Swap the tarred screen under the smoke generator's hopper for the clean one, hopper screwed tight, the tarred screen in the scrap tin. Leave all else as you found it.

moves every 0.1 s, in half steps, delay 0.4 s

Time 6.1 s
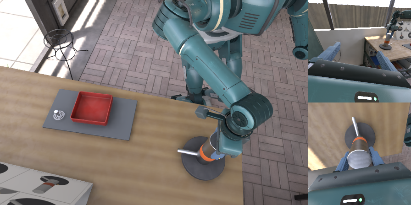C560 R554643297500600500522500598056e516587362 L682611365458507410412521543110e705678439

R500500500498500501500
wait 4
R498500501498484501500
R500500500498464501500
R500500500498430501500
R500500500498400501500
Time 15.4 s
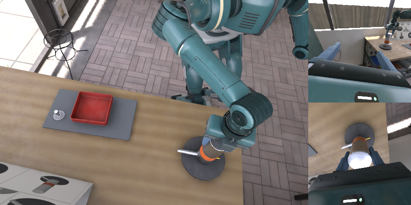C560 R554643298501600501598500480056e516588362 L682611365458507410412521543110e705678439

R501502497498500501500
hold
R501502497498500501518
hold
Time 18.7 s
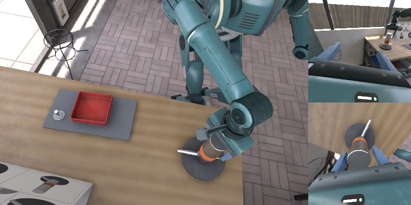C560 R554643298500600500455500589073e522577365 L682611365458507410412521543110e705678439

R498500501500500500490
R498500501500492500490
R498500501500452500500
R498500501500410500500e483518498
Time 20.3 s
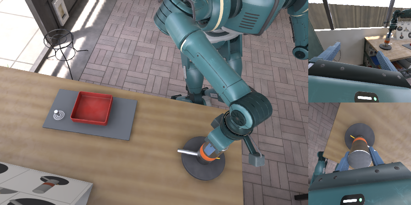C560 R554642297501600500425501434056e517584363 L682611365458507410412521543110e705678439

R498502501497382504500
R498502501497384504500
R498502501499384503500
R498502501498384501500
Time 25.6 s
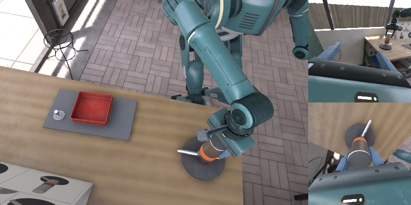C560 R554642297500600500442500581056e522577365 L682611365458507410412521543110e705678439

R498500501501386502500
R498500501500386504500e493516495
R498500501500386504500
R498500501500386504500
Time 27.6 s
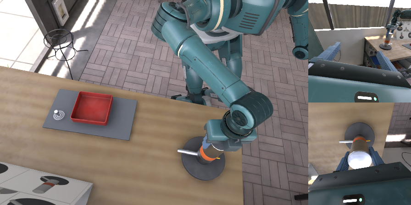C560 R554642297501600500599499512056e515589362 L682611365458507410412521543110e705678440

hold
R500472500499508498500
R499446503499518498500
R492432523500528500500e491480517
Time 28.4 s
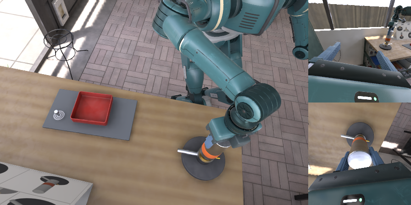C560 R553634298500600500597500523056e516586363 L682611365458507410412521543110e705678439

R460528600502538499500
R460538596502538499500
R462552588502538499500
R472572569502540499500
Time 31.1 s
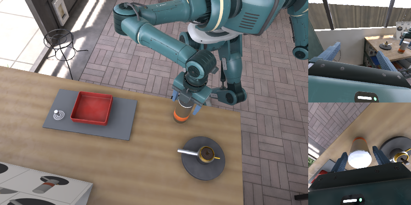C560 R536653337500600500576500435076e484610391 L682611365458507410412521543110e705678439

R524492450479604491500
R530512435473602488492
R534520430470600483500
R535524428467598477492
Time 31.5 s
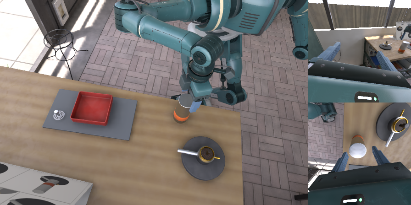C560 R537641335500600496513496401069e485606389 L682611365458507410412521543110e705678439

R535524428465598471500
R535522428467594466493
R534522430467588461500e519496473
R529518442471570466500e517500477
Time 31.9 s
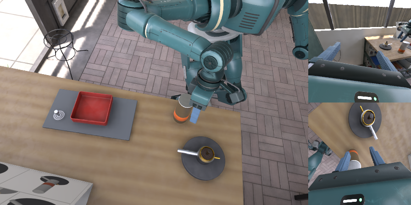C560 R544644322500597476442481421054e488601385 L682611365458507410412521543110e705678439

R520512461481546474500
R511506478488528484497
R507504487494516490500
R503504494497508495500
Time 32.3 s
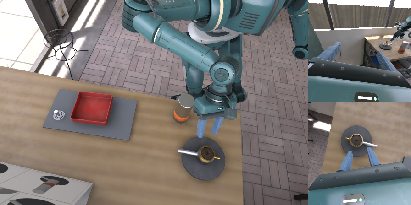C560 R551649307500589454403489479043e493597380 L682611365458507410412521543110e705678439

R500502496
R499502498497500499500
R500500500
hold
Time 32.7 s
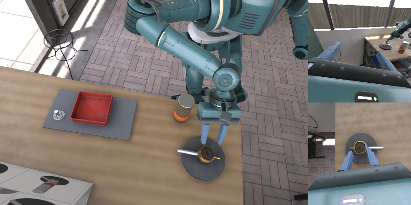C560 R554650302500585448400499499040e495597377 L682611365458507410412521543110e705678439

hold
hold
R502522487502502499492
R502544476502502499491
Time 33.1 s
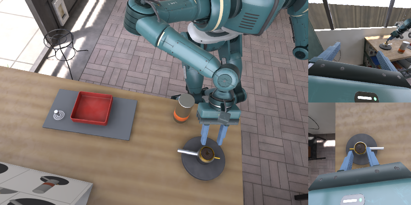C560 R554650302500585447400500500040e495597377 L682611365458507410412521543110e705678439

R502552471500500500500
R501542477
R499524487
R499508494
hold
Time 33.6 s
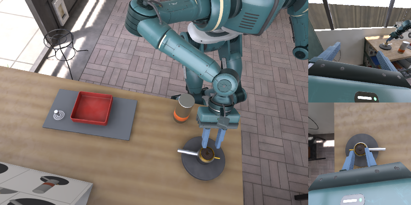C560 R554655299500585448400500501031e497597375 L682611365458507410412521543110e705678439

R500500500500500500469
hold
hold
hold
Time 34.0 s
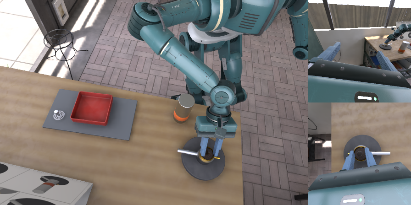C560 R554660296500585447400500500031e499597373 L682611365458507410412521543110e705678439

hold
hold
hold
hold
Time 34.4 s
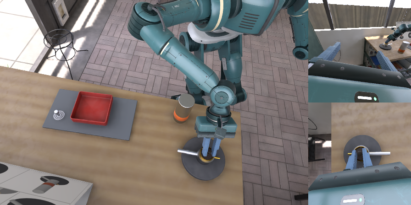C560 R554660296500585447400500500014e499597373 L682611365458507410412521543110e705678439

R500472500500502500500
R493446504500506500500
R465440515500514500500
R432452527500520500500
R406476537500524500500
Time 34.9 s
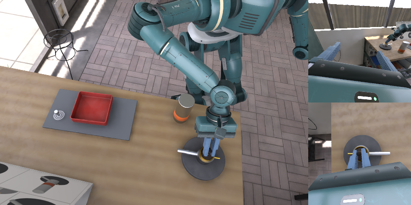C560 R554660296500585447400500500013e499597373 L682611365458507410412521543110e705678439

R394496544500524500500
R389506547503526501500
R389508547503526501500
R390508546501526502500
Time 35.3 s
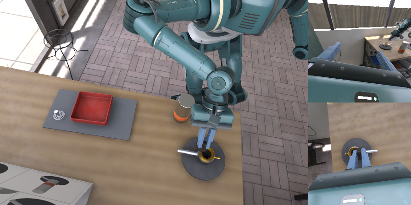C560 R544648300495585447401501511013e494597378 L682611365458507410412521543110e705678439

R389508547501526502500e482598558
R389508547501526502500e491590558
R387508548501526502500e497578557
R387506548501526502500e502566552
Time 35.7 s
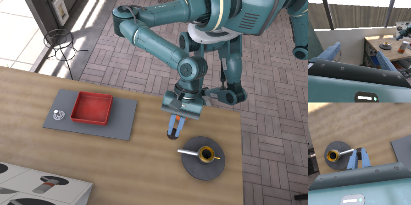C560 R521649309486585450404501529013e483613392 L682611365458507410412521543110e705678439

R387508548501526502500e506556547
R389508547501526502500e507546542
R387506548501526502500e507536537
R388506549501526502500e505528534
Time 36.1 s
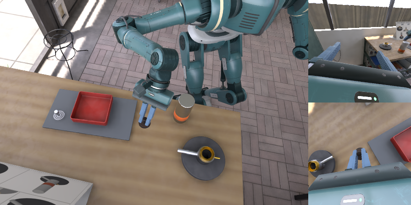C560 R498651319477585453411501546013e481633405 L682611365458507410412521543110e705678439

R388506549501526502500
R391512547501526502500
R402522541500526500500
R433536528501520502500
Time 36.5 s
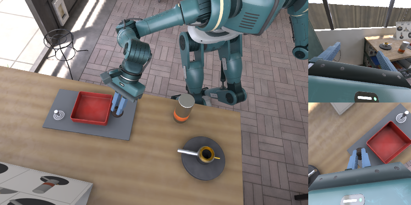C560 R474652329468585459421501562013e482644414 L682611365458507410412521543110e705678440

R467542514501514502500
R490530506
hold
R500500500
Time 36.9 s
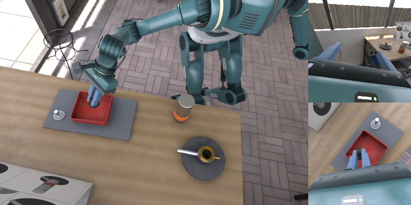C560 R453656338462586465434501575013e483648420 L681611365458507410412521543110e705678439

hold
R500502500
R502516499
R503534498
R503544498
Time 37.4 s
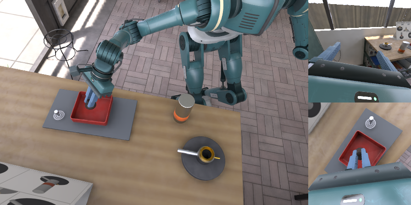C560 R451661340460586467437500578013e484650422 L682611365458507410412521543110e705678439

R503542498
R502532499
R500522500
hold
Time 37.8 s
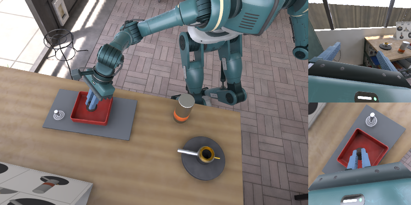C560 R451665339460586468437500578013e485651423 L682611365458507410412521543110e705678439

R500508500
hold
hold
R500506500
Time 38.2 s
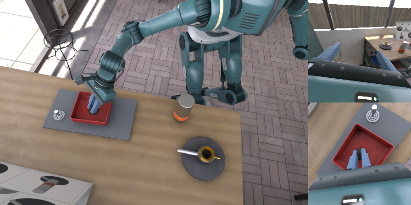C560 R451671339459585467437500578013e486654425 L682611365458507410412521543110e705678439

R500502500502500499519
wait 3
R500496500
R500478500
R499456503500502500500
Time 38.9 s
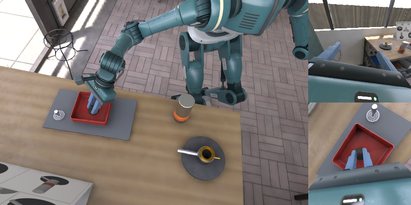C560 R451671339460585467437500578024e486654425 L682611365458507410412521543110e705678439

R494434501
R482428501500504500500
R450454496500506500500
R420490492501508502500
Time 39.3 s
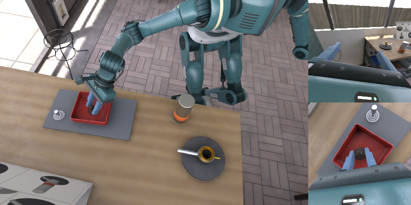C560 R451669339460586467437500578032e486653424 L681611365458507410412521543110e705678439

R409514489499508503500
R415520488499506503500
R438516491498504501500
R459512496
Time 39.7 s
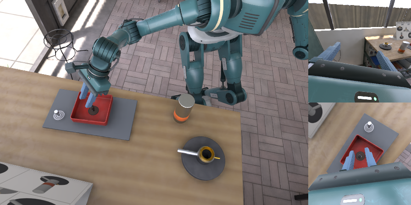C560 R447657339459585468439500579032e483648419 L682611365458507410412521543110e705678439

R476508498499502503500
R487504498501502502500
R495502498
R497500499
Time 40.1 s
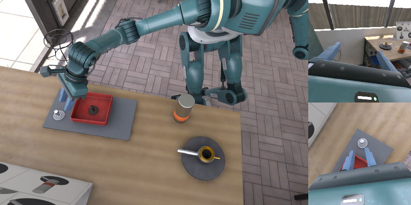C560 R430660337457585470443500582032e482644415 L682611365458507410412521543110e705678439

hold
hold
hold
R487522493
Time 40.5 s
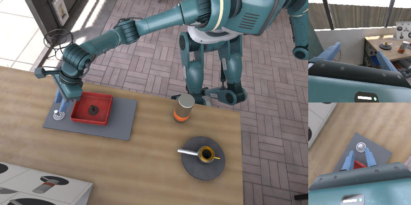C560 R426661336457585471444500583032e482643414 L682611365458507410412521543110e705678439

R475544489
R472554486
R474546487
R484526493
hold
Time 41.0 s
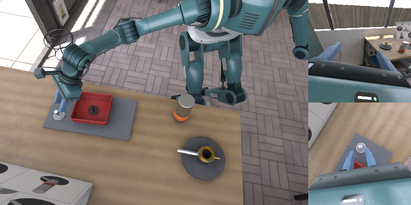C560 R425662336456585470444500583032e482643414 L682611365458507410412521543110e705678439

R500500500
R500500500500500500469
hold
hold
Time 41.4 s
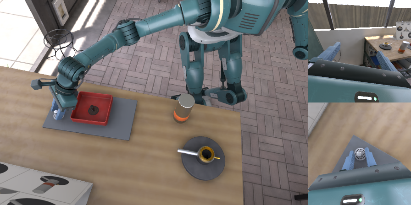C560 R420672333457585471444500583032e482642412 L681611365458507410412521543110e705678439

hold
hold
hold
hold
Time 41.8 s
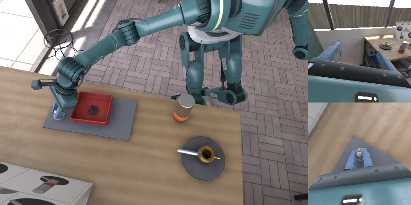C560 R420672333457585470444500583015e482642412 L682611365458507410412521543110e705678439

hold
R502476499500498500500
R503448498500496500500
R515422494500494500500
R532416491500490500500
R563434481500484500500
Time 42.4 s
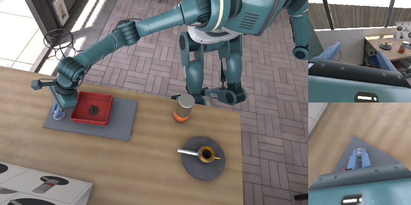C560 R420671333457585470444500583013e482642412 L682611365458507410412521543110e705678439

R591462474500480500500
R604484469500480500500
R610494468500478500500
R612500467499478498500e500500504
